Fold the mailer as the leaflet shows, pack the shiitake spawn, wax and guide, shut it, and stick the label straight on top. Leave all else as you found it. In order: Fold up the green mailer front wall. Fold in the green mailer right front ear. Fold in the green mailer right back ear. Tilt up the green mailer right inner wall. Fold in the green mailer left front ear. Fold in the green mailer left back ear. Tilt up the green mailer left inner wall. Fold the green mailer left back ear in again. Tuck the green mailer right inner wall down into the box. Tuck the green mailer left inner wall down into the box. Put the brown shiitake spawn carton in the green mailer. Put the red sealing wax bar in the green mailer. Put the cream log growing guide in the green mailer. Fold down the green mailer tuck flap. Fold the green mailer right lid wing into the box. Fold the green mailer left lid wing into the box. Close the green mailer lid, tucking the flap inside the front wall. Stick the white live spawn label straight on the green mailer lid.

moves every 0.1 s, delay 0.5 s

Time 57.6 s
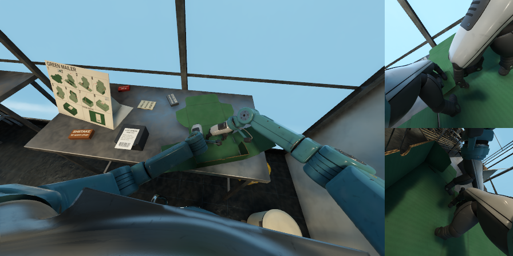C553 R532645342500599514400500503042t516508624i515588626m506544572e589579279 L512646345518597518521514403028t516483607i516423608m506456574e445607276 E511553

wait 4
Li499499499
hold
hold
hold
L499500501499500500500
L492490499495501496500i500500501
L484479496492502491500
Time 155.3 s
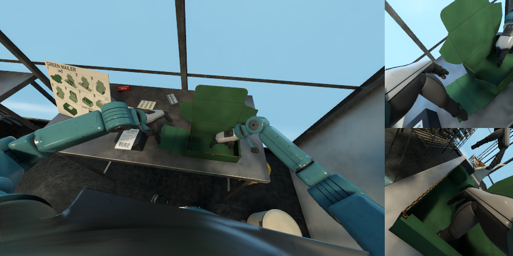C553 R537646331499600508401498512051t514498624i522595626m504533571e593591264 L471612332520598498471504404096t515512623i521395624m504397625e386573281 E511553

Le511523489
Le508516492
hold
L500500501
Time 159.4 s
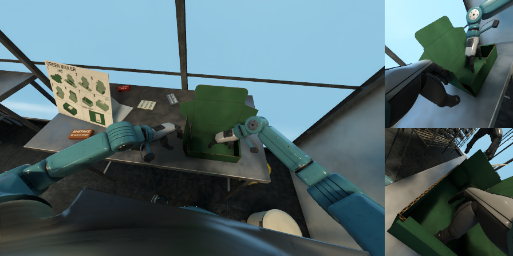C553 R536646330500600508401499512055t514496624i522599625m504533571e593591265 L484618320528596504439521424040t515480625i521425625m504425625e390587270 E511553

Ri501499501 L509513507510518495500i501485505e508496516
L508514507510518496500e515514503
Rt505499501i501503501 L510514505511519496500i500486504e521527496
Ri501505500 L512513502512520499500i500490502
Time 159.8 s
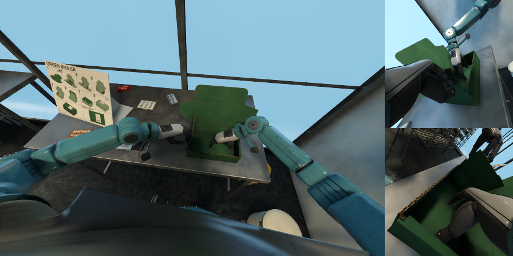C553 R537645331500600508401499512051t514497625i521594625m504533571e593591265 L492621323536593508416536459000t517454617i520444621m504437622e390581278 E511553

Rt505498501i501507499 L512513499513519504500i500493501
L510512499509512510500i500497500
Rt507503501i500502498 L508512498504503515500t500497500
Rt508508502i499499499 L505513499502498517500i500503499
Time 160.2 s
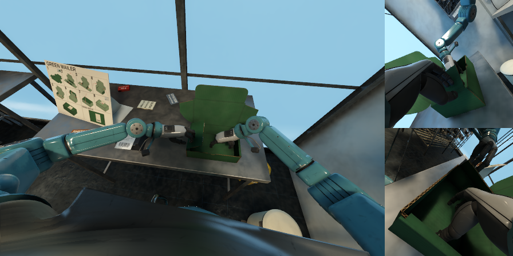C553 R537645331500600508401499512050t515498624i521594625m504533571e594591264 L496626326545589510412546490023t515473624i521436624m504432625e394580284 E511553

Rt509511502i499495500 L503514499502497517500t501493499i500505499m500501500
Rt510514501i499496501 L501517500502497517500t501491498i500507499m500502500
Rt510515500i500495502 L500518500501496517500m500503499
Rt510515499i500494502 L500518501501496515500
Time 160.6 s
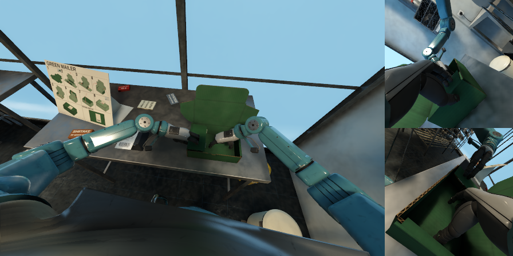C553 R537645330500600508401499512057t514494624i522600625m504533571e594591265 L500630327544589514411541518035t515478625i521426626m504431625e401585287 E511553

Rt509516500i500491503 L499516501501497512500t501494499m500502499
Rt508515500i500490502 L498510500501498507500t501494499i500503499m500502500
Rt505511501 L499505500t500494499i500504499m500503500
Rt503506502i501494500 Lt500496499m500501500
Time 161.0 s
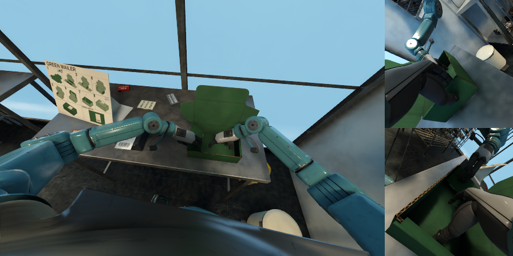C553 R537645331500600508401499512055t515495624i521598624m504533571e593591265 L500636327521596519403518516030t515476624i521430625m504431625e404582293 E511553

Lt500499500i500502500
Rt498491500i500507498 Lt501494501i500510500m500510501
Rt496486498i500513497 Lt502484499i500512499m500516496
Rt495481496
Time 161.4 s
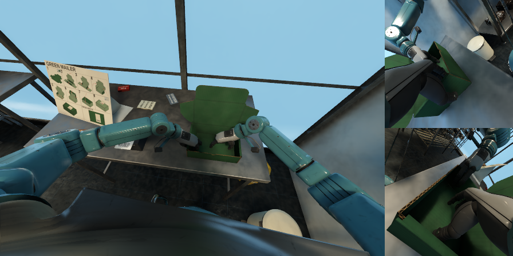C553 R537645331500600508401499512046t520503624i521595627m504533571e593591265 L499641328504598521401501512023t515471623i521432625m504433624e409583295 E511553

Rt494483496i500502500 Lt502482497m501511494
Rt495490497i500496501 Li500508498
Rt498503499i500492502 Lm501510495
Rt500512501i499486502
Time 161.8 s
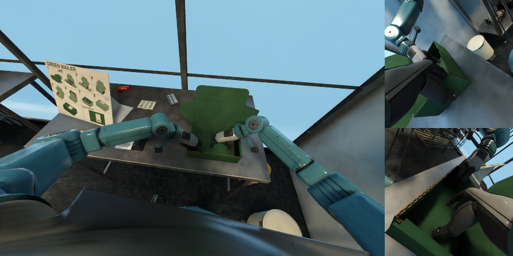C553 R536645330500600507401499512044t520503625i521591626m504533571e593591265 L499641328504598521401501512022t515471624i521433625m504434625e409583295 E511553

Rt501519501i499481503
Rt502517501i499479502
Rt502513501i500479501
Rt503510502
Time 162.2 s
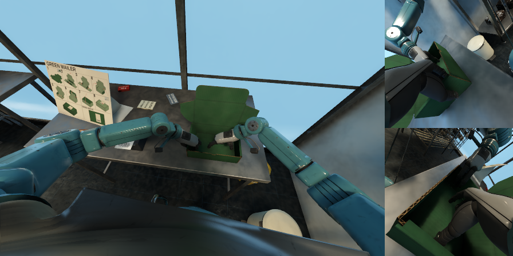C553 R536646330499600507401498512065t514487623i521602624m504533571e593592264 L499641328504598521401501512019t515471626i522436626m504437625e409583295 E511553

Rt504514502i501490501
hold
Rt500501502i501514498 L499504500
Ri501521496 L497503500499500501500
